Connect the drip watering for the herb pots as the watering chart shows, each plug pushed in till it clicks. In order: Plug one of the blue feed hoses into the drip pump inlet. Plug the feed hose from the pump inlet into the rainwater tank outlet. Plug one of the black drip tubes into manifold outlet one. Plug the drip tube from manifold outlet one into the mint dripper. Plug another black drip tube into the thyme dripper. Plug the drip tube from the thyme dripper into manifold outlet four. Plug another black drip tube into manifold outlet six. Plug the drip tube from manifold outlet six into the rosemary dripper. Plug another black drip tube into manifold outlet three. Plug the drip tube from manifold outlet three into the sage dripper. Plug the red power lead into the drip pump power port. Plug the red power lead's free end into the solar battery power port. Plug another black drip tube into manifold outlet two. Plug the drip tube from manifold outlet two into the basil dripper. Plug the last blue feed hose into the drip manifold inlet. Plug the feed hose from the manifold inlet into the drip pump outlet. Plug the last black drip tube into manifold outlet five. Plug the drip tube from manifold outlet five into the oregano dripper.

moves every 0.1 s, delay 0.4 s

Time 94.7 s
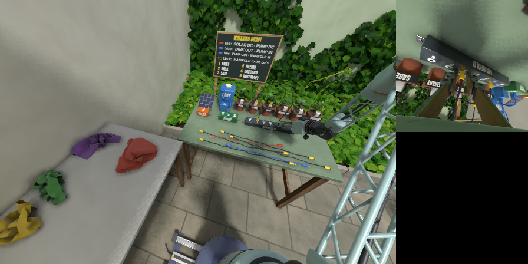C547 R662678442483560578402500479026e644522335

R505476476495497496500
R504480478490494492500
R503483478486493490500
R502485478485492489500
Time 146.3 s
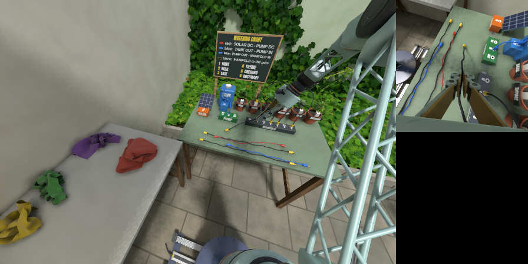C547 R614658430454589505512501599005e613508345

R507530499500502497500
R492527505500502497500
R476519511500501496500
R467508514
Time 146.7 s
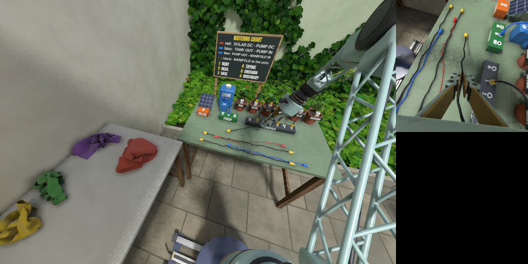C547 R624671427457590505514501599005e620516347

R462502514501501497500
R462503514
R463503514500501499500
R464503515500502500500
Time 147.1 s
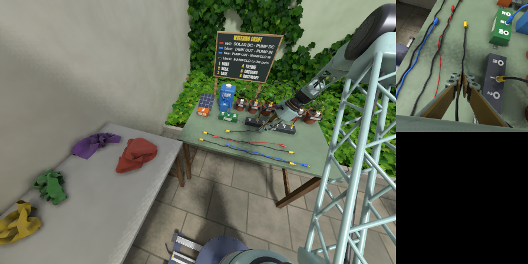C547 R621681429459591506516501599005e618519351

R466503514500501500500
R470503512501501500500
R477502509501501500500
R486501505
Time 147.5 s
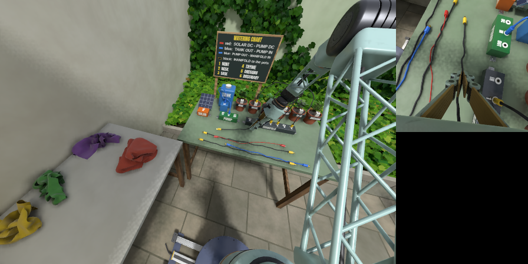C547 R605682435462592506517500599005e606518355

R492500503
R495500502500500500521
hold
hold
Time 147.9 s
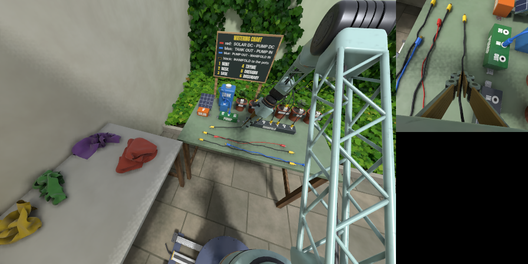C547 R592684440464593507519500598005e598518359

hold
hold
hold
hold
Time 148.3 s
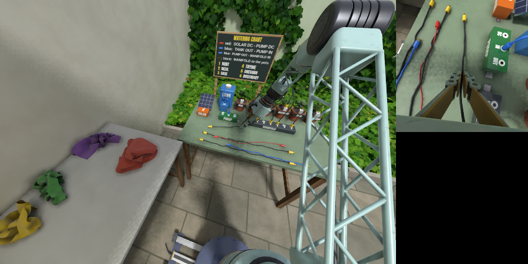C547 R589684441464593507519500598014e596518359

hold
hold
hold
R500487500500500503500
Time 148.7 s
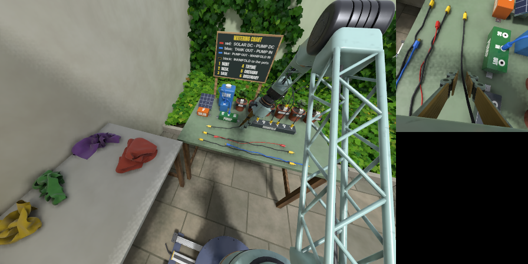C547 R589684441464593507519500598026e596518359

R497474500501499505500
R484467501502499508500
R468469503502499511500
R459474505501498513500
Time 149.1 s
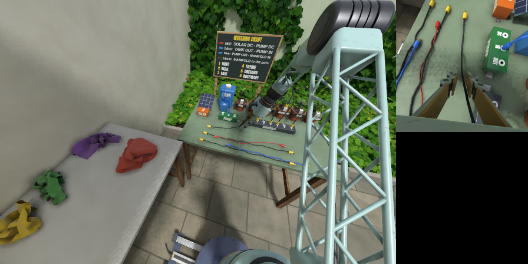C547 R589683441463593507519500598026e596518359

R456479504501498513500
R453485505502498514500
R452487504502498515500
R452495504502498514500
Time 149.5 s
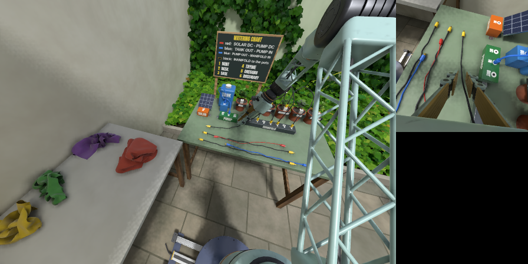C547 R580670442452588509518499598026e596512355

R455504504502498513500
R469513503502499509500
R484517502501500505500
R493515500
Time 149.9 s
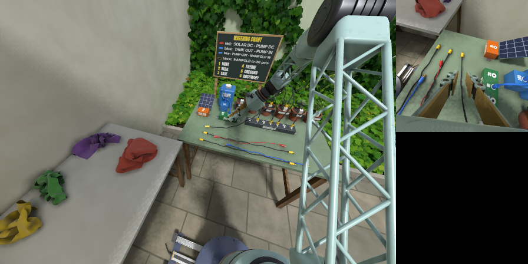C547 R561663444438578509515500599026e591512357

R497510500
R499505500
hold
R500502500
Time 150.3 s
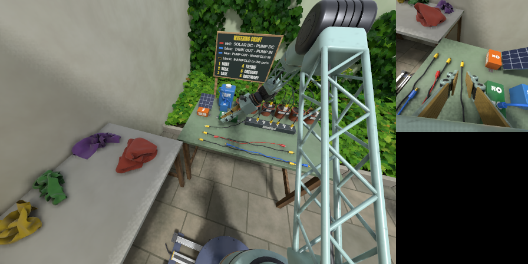C547 R549669445431572509513500599026e588519362

hold
hold
hold
hold
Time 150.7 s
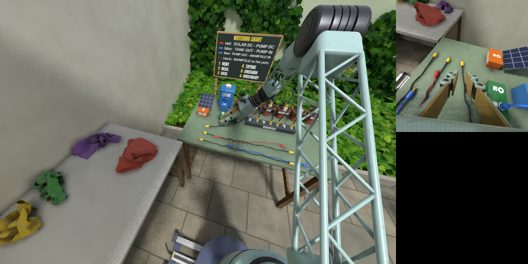C547 R549671445430571510513500599026e588521363

hold
R488505502500498502500
R475512504500495504500
R463520507500492505500
R458521507500491506500
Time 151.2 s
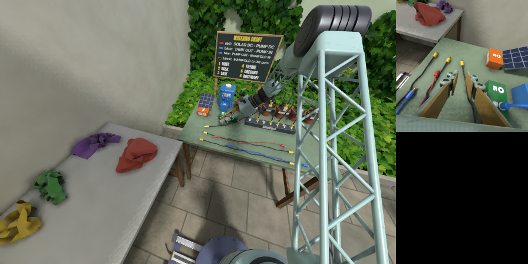C547 R549671445430571510513500599026e588521363

R459523507501492507500
R466523505501493506500
R477521503501496504500
R487519502501499503500
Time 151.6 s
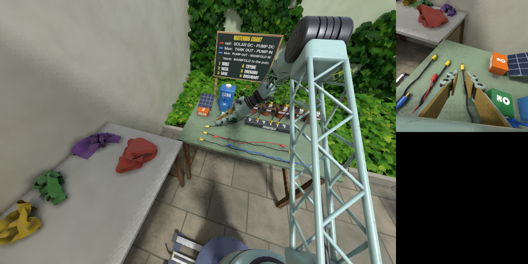C547 R537676447426567503504501600026e582532370

R495512501
R499507500
R500502500
R500501500
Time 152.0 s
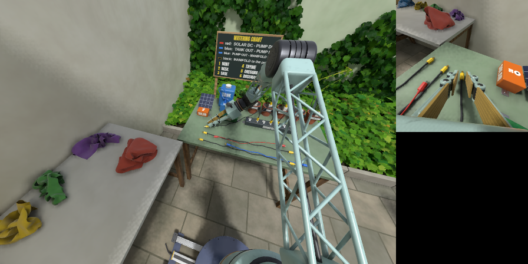C547 R524686448422563495494501600026e577545376

hold
R500500500500500500490
R500500500500500500474
hold
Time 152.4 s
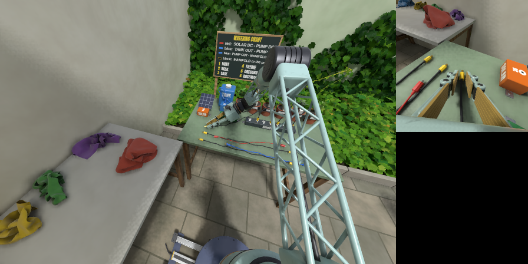C547 R523689449421562496495500600026e578546377

hold
hold
hold
hold
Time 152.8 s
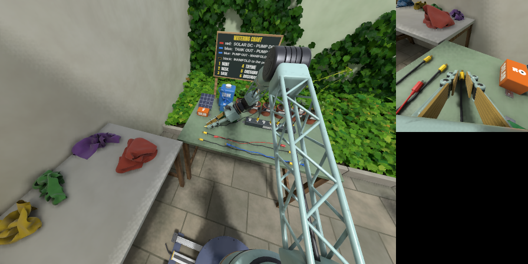C547 R523689449421561496495500600018e578546377

hold
R501487501501499499500
R504472500502498498500
R516461498504496495500
R528460496505494494500
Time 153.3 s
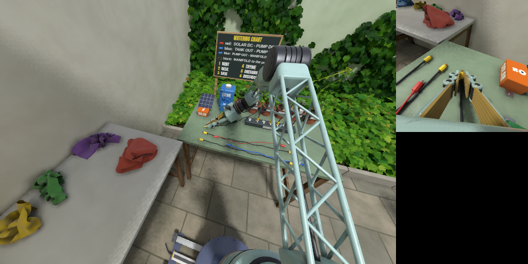C547 R523689449421561496495500600014e578546377

R541465493506492493500
R549474491506492493500
R552481490506492493500
R553484491506492493500
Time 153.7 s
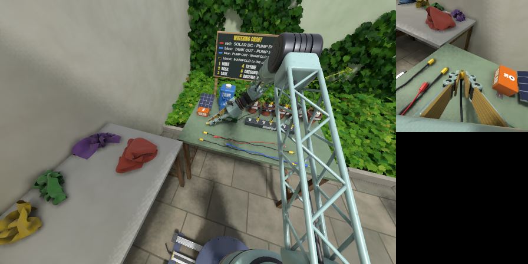C547 R530674448425566497491494599014e579532371

R553485490506492492500
R554485490507492491500
R553485490508491490500
R553484490508491490500
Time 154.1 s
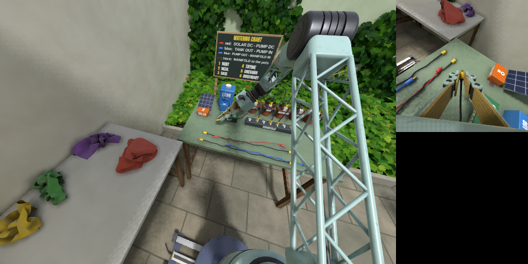C547 R548665445431572497481485597014e586523365

R553485489507492490500
R554485488507492490500
R553485489508491490500
R553485489508491490500
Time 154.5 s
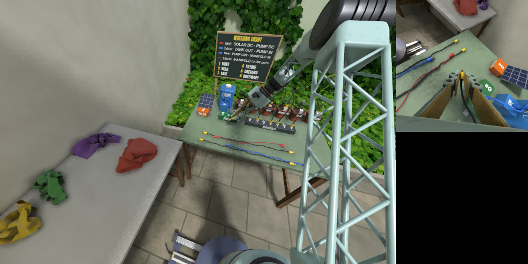C547 R574658440441581500466476591014e596512355

R552485489508491490500
R552485488508492490500
R553486488508492489500
R553486488509491489500
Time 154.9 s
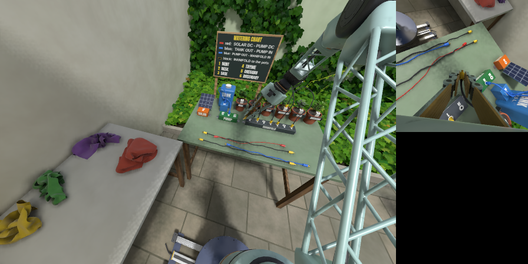C547 R597651435451587504452469582014e603503346

R552486488509491489500
R552486487508492490500
R553485487508492490500
R553486487509492490500
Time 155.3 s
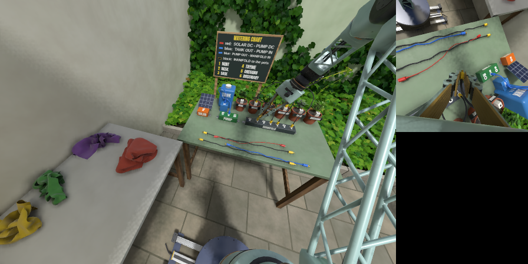C547 R616645431461592510440466573014e607497339

R552487487509492489500
R552487487509492489500
R553487487508492490500
R553487486508492490500
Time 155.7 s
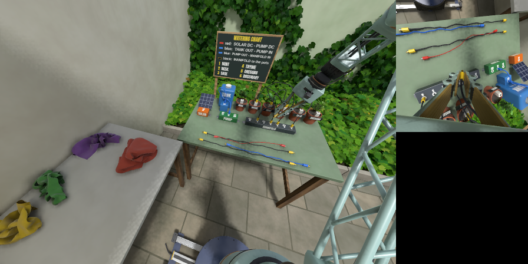C547 R639639425471594518427466559014e613490329

R552487487509492490500
R552487488509492490500
R553489493509493491500
R552490501509493491500
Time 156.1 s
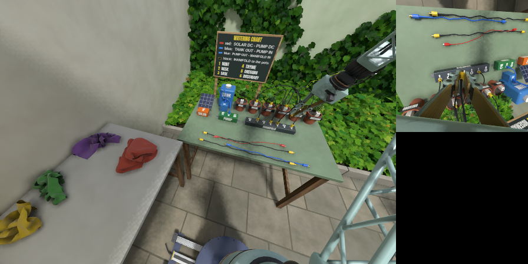C547 R664632419482594529415470543014e621485317

R547493516509493491500
R540496530509493491500
R531501542509494491500
R523502548510494491500
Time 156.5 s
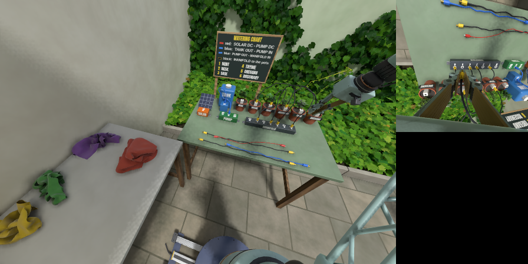C547 R687627416489591540407477528014e630484310

R517504553510494491500
R515508553510494491500
R514514552511494491500
R512522548511494492500
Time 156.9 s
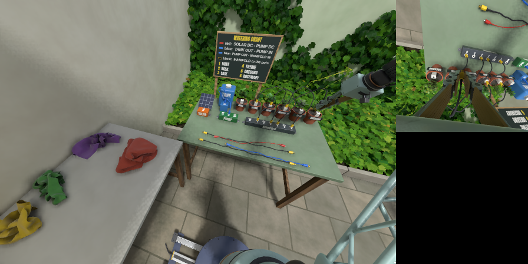C547 R701626432494587548402485515014e637494316

R510535539510495493500
R507543528509496494500
R504538517
R501526509504500498500
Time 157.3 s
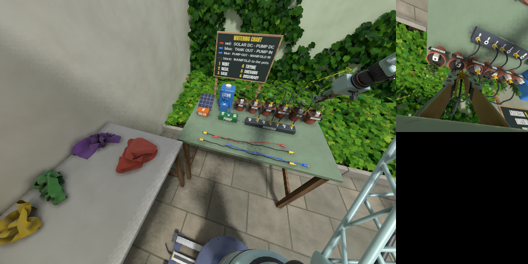C547 R707631451497583556400494505014e640504324

R500514504
R499508502
R499505501
R500503501
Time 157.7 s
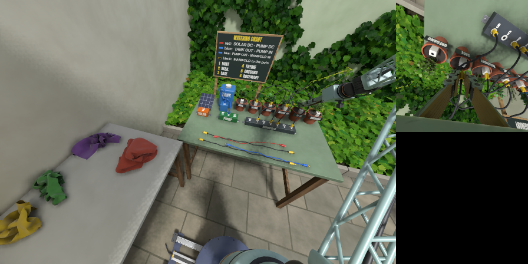C547 R710648462499577563400500499014e645519332

R500502500
hold
hold
hold
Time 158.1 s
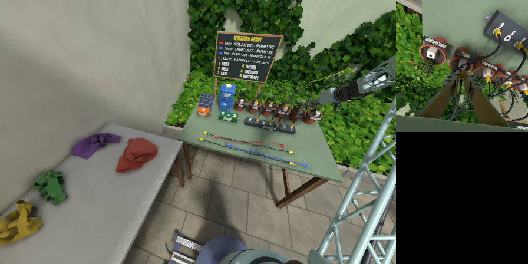C547 R710650462500577564400500499014e645521333

R500504500
R500508500
R501510500
R500509500
R500508500
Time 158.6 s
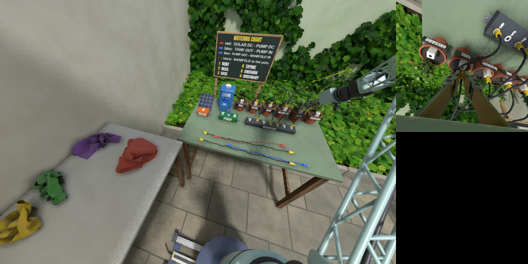C547 R710650462500577564400500499014e645521333

R500509500
R500509500
R500509500
R500510500
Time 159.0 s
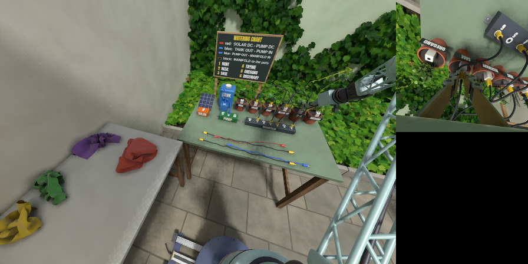C547 R710654462500577564400500499014e646523334

R500510500
hold
hold
R499504500
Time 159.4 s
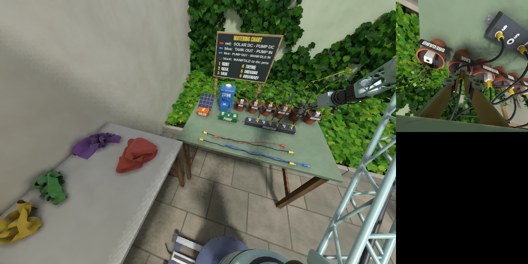C547 R710656462500577564400500499014e647524335

R499502500499500500514
R500501500499500500511
hold
hold
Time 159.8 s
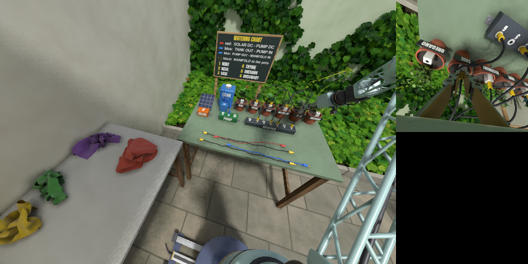C547 R710656462500577564400500499014e647524335

hold
hold
hold
hold
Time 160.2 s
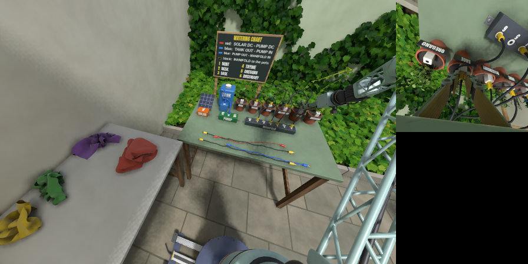C547 R710657462500577564400500499026e647524335

R500489493
R500475485500501501500
R499461478498503503500
R499456475494506506500
R498453475493507508500
R497452474492508508500
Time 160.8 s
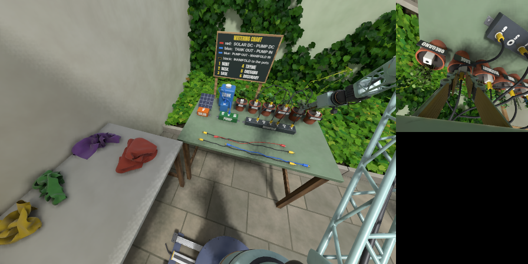C547 R710654460500577564400500500026e646520332

R493460468491508509500
R488467462491508509500
R485474456491509509500
R481481453490509510500
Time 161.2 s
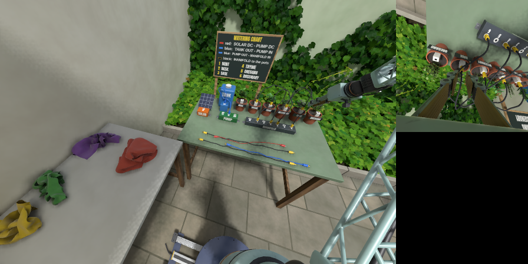C547 R710634450500580560401493509026e641504323

R478487452490509511500
R475490454489509511500
R469495458489509511500
R462499464489510511500
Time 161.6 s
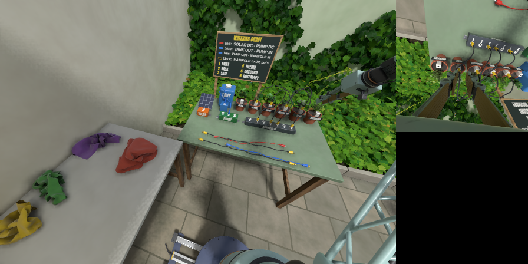C547 R704621433497586551405482524026e635490313

R455505473489510511500
R451509482488510512500
R449513491488510512500
R448515496489510512500
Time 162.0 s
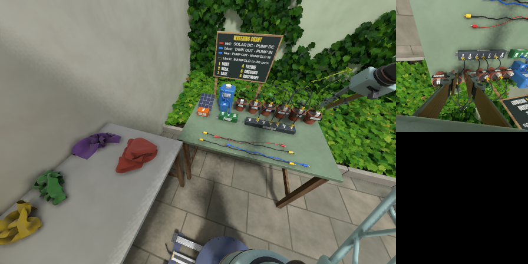C547 R692618414491590542413473541026e628480304

R448516498489510512500
R449517499489510512500
R448517499489510512500
R448517499490510512500
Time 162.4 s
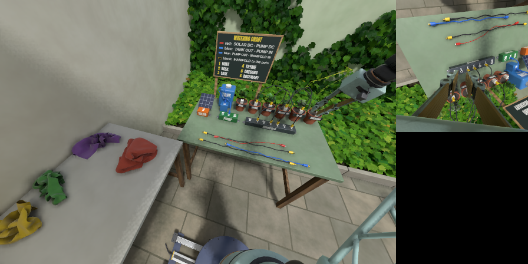C547 R671621407483593531426467559026e621477306

R449517500491511512500
R449517500491511512500
R449517501491510512500
R449517503491510512500
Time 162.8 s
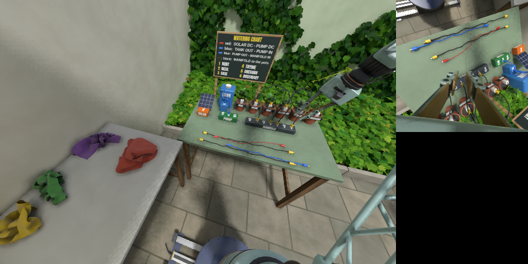C547 R649628406473594521442466574026e616478313

R449518504491510512500
R450518505491511511500
R450518506491511511500
R450518507492510511500
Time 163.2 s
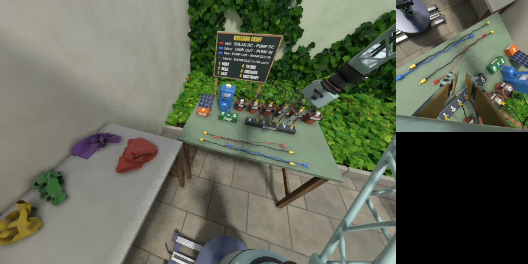C547 R627635406462591515461469587026e612481320

R451519508492510511500
R451518508493510511500
R451518507493510510500
R451519507493509510500
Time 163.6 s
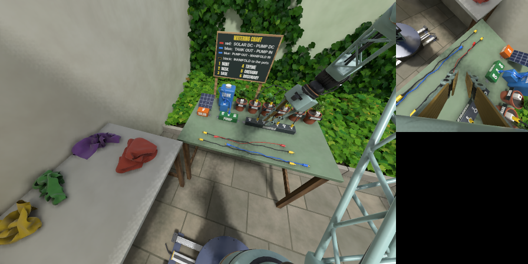C547 R606643408451586510479477595026e607487328

R450520507494509510500
R452523508494509510500
R455526507494509509500
R461531506495508508500
